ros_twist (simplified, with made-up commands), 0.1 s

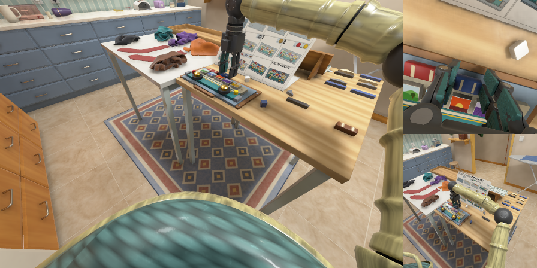R 748 159 865, 0 0 -100, -42 -91 0, 45. Base. Camera 110 30 1135, 62 25 -74, 38 -92 0

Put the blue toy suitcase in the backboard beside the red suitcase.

twist: {linear: {x: -0.009, y: 0.000, z: -0.013}, angular: {x: 0.00, y: 0.00, z: 0.00}}
gripper: {position: 0.035}
cmd_vel: {linear: {x: 0.000, y: 0.000}, angular: {z: 0.00}}
